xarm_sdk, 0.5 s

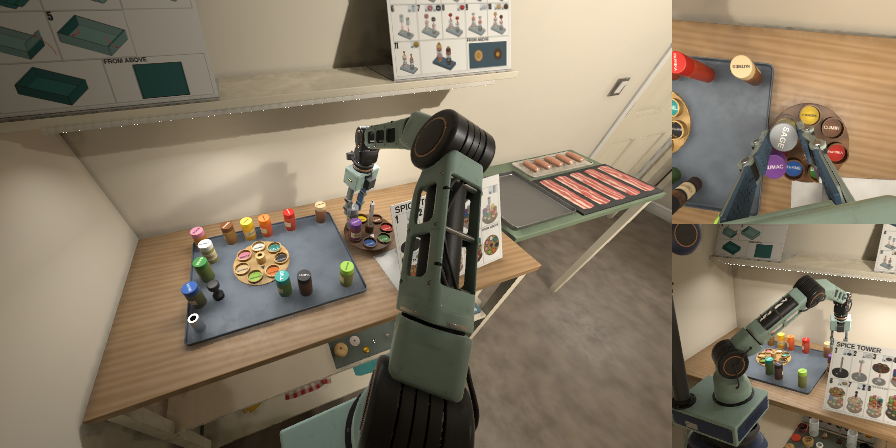R 651 -201 993, 16 6 -99, 34 -94 0, 42. Base. Head -20 43. Camera -2 106 1576, 69 -25 -68, -35 -94 0
arm.set_servo_cartesian([650.8, -201.2, 993.4, -179.9, -9.7, 20.1])
arm.set_gripper_position(259)
base.move(0.0, 0.0, 0.0)
head.move(-20.3, 42.7)

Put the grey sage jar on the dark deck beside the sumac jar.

arm.set_servo_cartesian([651.1, -200.5, 973.2, -180.6, -9.7, 20.2])
arm.set_gripper_position(205)
base.move(-0.1, 0.1, 0.0)
head.move(-20.2, 42.7)
